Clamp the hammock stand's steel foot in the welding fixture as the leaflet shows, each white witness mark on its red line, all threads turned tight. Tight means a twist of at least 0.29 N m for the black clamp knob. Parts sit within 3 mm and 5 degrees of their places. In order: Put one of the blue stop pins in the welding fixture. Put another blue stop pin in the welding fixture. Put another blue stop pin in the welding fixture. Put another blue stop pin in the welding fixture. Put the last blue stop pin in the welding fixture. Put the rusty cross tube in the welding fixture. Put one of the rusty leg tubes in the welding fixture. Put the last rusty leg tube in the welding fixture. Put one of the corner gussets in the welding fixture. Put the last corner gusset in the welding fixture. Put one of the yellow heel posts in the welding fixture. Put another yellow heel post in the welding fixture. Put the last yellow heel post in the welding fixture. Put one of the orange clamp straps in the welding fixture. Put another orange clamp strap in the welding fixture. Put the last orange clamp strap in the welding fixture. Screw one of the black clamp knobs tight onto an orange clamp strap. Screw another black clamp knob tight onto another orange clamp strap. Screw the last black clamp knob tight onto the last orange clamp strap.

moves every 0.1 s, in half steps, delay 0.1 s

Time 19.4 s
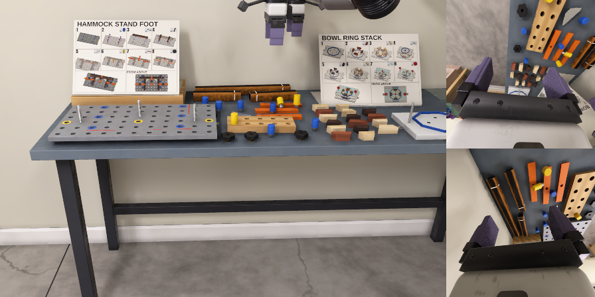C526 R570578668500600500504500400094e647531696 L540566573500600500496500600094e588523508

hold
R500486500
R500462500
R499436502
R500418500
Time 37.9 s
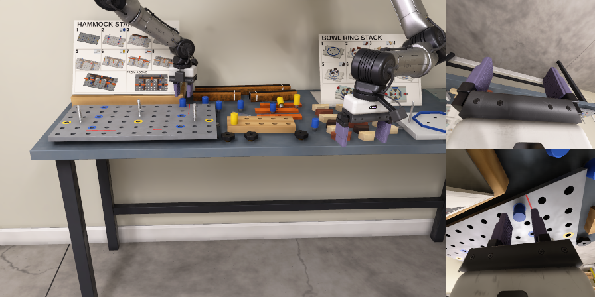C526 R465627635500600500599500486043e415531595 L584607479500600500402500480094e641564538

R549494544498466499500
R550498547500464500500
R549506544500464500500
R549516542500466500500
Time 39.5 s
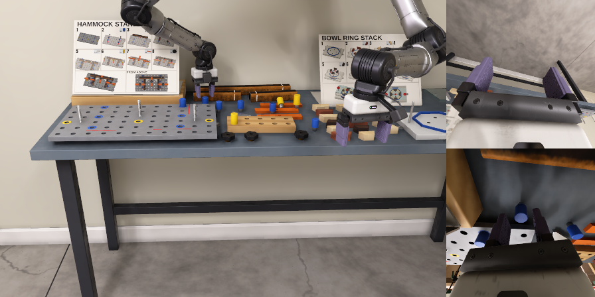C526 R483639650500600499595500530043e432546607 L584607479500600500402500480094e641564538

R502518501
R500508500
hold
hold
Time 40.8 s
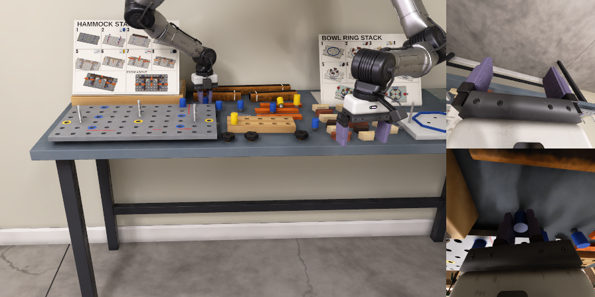C526 R483641650500600499595500530024e432546608 L585607479500600500402500480094e641564538

R494416495
R490402484e452454479
R481410457500498500500
R471428432
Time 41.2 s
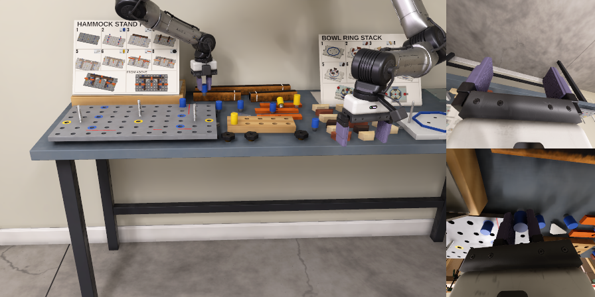C526 R481623647500600500595500530024e422537603 L584607479500600500402500480094e641564538

R460460413500498500500
R453486405500496500500
R441498406498492499500
R427500417498488499500
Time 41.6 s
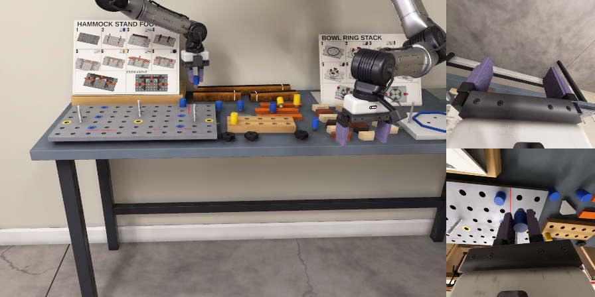C526 R472616629500600501594500533024e411528587 L585607479500600500402500480094e641564538

R411500436500484500500
R402500454500480500500
R394500475499476502500
R390500492499472502500
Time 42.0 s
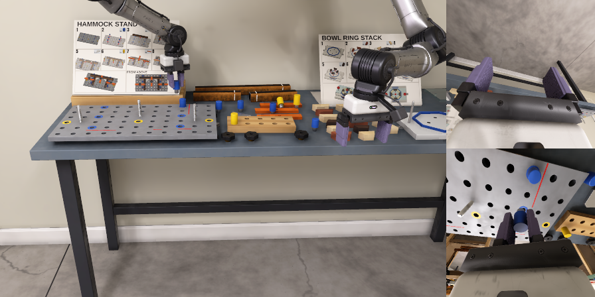C526 R455616617501600500590499543024e406520575 L584607479500600500402500480094e641564538

R388500509500470500500
R390498519500470500500
R390498524500470500500
R390500524500470500500
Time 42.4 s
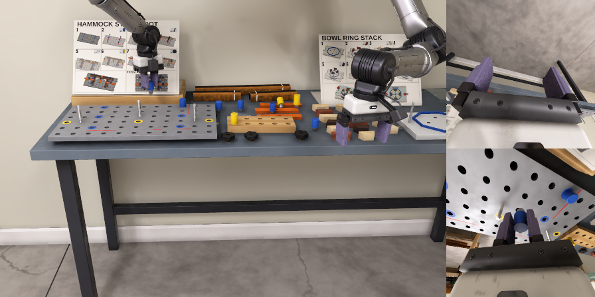C526 R429616619500600500577500564024e403511567 L584607479500600500402500480094e641564538

R390498524501470503500
R390498524501470503500
R390504524500470500500e503512508
R395514522500472500500
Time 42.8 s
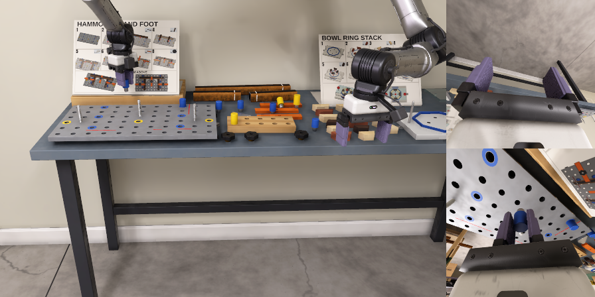C526 R405616624500600500561500580024e403511568 L584607479500600500402500480094e641564538

R413540517499476502500
R435564515501482503500
R465568507500490500500
R486556502500496500500
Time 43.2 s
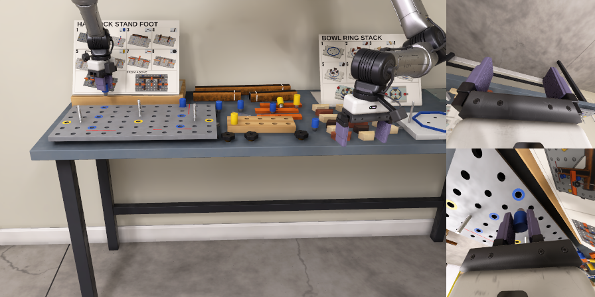C526 R389624628500600500548500588024e405518574 L584607479500600500402500480094e641564538

R498530499
hold
R500500500
hold
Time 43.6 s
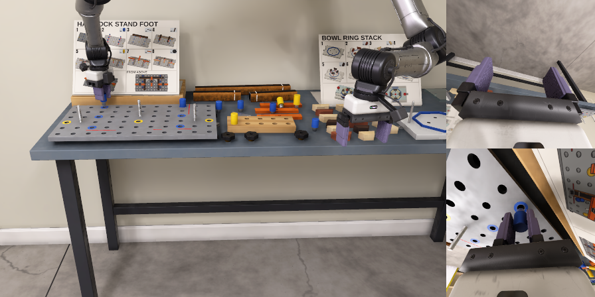C526 R387631628500600500546500589024e407524578 L585607479500600500402500480094e641564538

hold
R500506500
R500512500
R502516501
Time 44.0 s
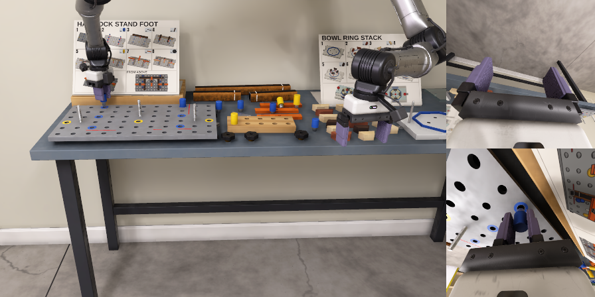C526 R387632628500600500546500589024e408525579 L584607479500600500402500480094e641564538

R502518501
R500522500
R500522500
R500514500
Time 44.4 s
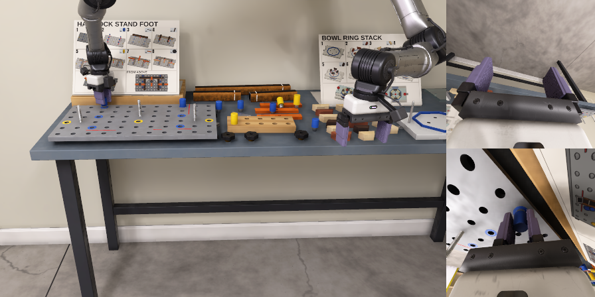C526 R387637628500600500546500589024e410529581 L584607479500600500402500480094e641564538

hold
hold
R500502500500500500513
hold
hold
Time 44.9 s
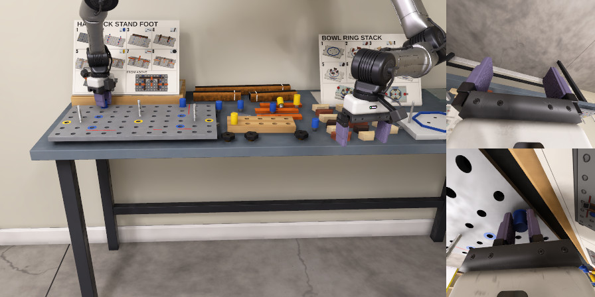C526 R387638628500600500546500589024e410529581 L584607479500600500402500480094e641564538

hold
hold
hold
R500486500
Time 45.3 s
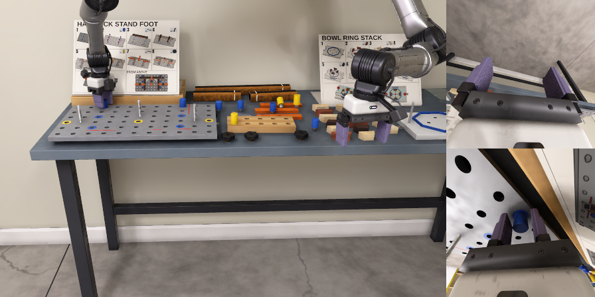C526 R387638628500600500546500589037e410530581 L584607479500600500402500480094e641564538

R500460500
R517444502500498500506
R553444506
R587462509500496500500
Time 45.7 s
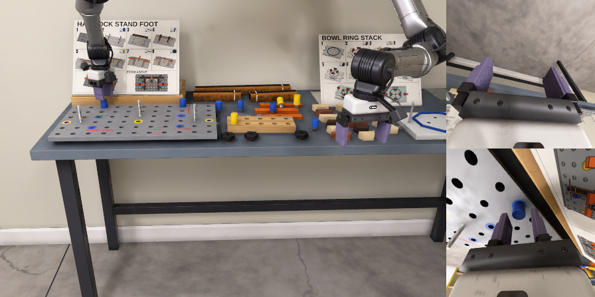C526 R392628629500600500545500589037e406521576 L584607479500600500402500480094e641564538

R604482511500494500500
R611496510500494500500
R611500510498494499500
R611500510498492499500
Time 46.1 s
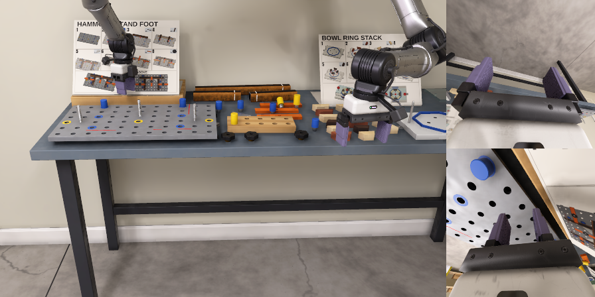C526 R415626631500600500542500591043e405519577 L584607479500600500402500480094e641564538

R612500513501492498500
R613502511501494498500
R611502510500494500500
R611500510500494500500e520536528
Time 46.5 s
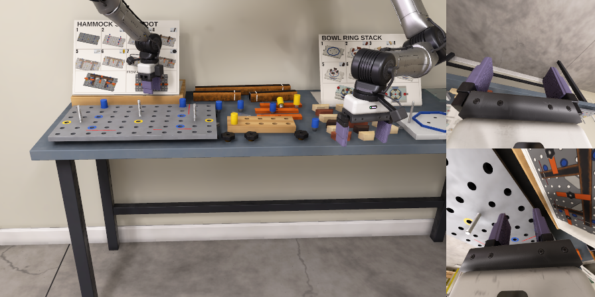C526 R439626633500600500537500593043e408524582 L584607479500600500402500480094e641564538

R611500510498494499500e523540529
R611500510498492499500
R612500513500492500500
R612500513501494498500
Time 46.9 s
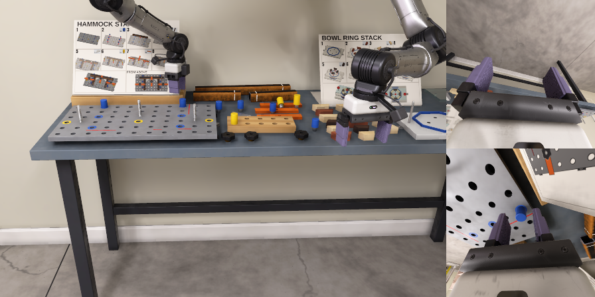C526 R463626635500600500532500595043e414533590 L584607479500600500402500480094e641564538

R611500510500494500500
R609500509500494500500
R611500510500494500500e554552544
R610500512500494500500e561552544
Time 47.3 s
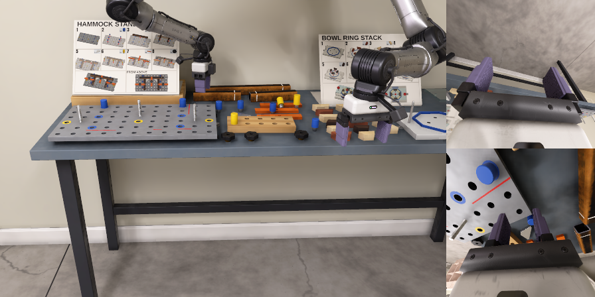C526 R487626637500600500528500596043e424543600 L584607479500600500402500480094e641564538

R613500511500494500500e566550546
R608506511500494500500e572546544
R605514509500494500500e576546540
R585524509e568540529
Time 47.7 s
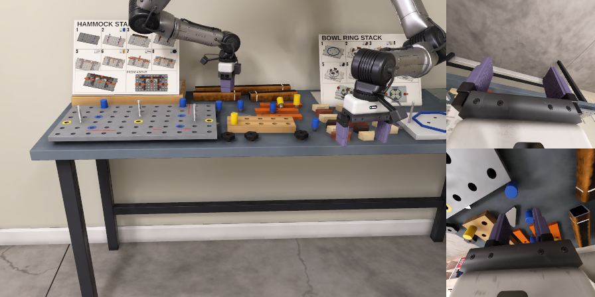C526 R511627639500600500523500597043e440553609 L584607479500600500402500480094e641564538

R553536506501498498500
R521532502
hold
R500502500500500500500
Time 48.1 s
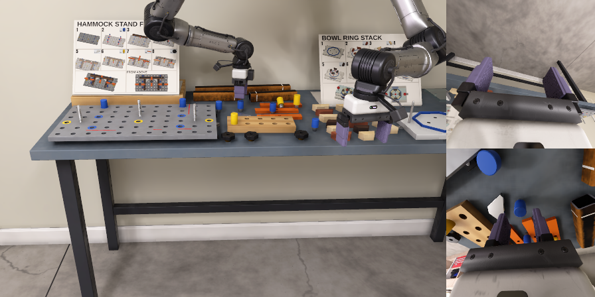C526 R518633639500600500522500598043e447558611 L584607479500600500402500480094e641564538

hold
hold
R498514499500498500500
R499528497
R500538496
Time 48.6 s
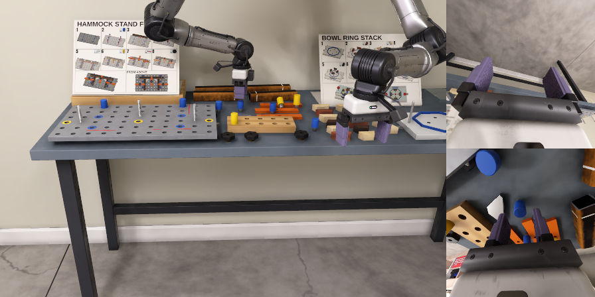C526 R518635639500600500521500598043e448559610 L584607479500600500402500480094e641564538

R501540498
R500530500
R499518502
R499508502
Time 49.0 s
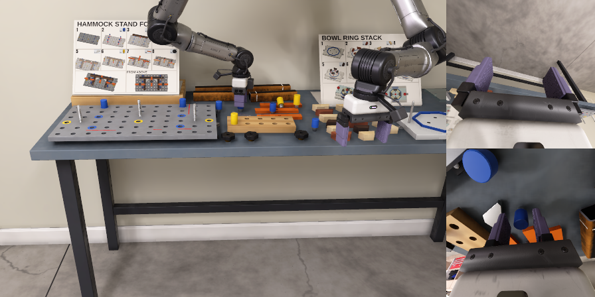C526 R518642639500600500521500598043e450561610 L585607479500600500402500480094e641564538

hold
hold
R500500500500500500460
R500500500500500500460
R500500500500500500460
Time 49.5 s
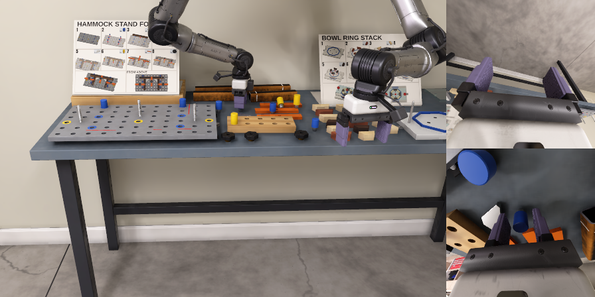C526 R518642639500600500521500598043e451561610 L584607479500600500402500480094e641564538

hold
R500500500500500500460
hold
hold
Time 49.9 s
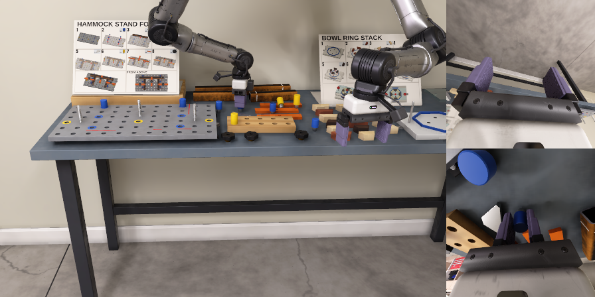C526 R518642639500600500521500598024e451561610 L584607479500600500402500480094e641564538

hold
R500486500
R498462499
R484436497500496500500
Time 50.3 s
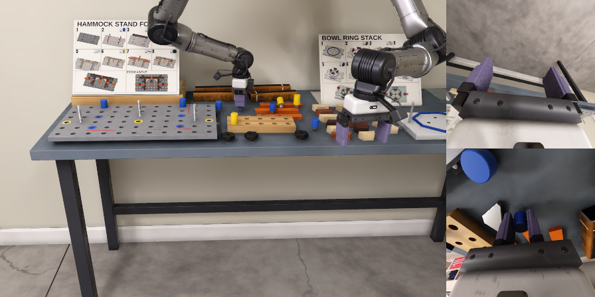C526 R518639639500600500521500598024e449559610 L585607479500600500402500480094e641564538

R462420490500492500500e446468487
R439424483500486500500e432462471
R418442475500482500500e423458457
R406460474498478499500e422456446
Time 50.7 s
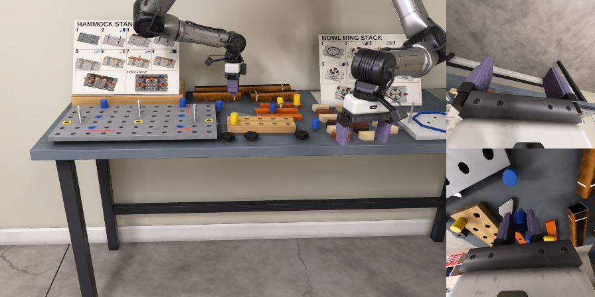C526 R506623636500600501512499599024e435551604 L585607479500600500402500480094e641564538

R401478471498476499500
R397490469499476502500
R395498468499476502500
R395500468500476500500
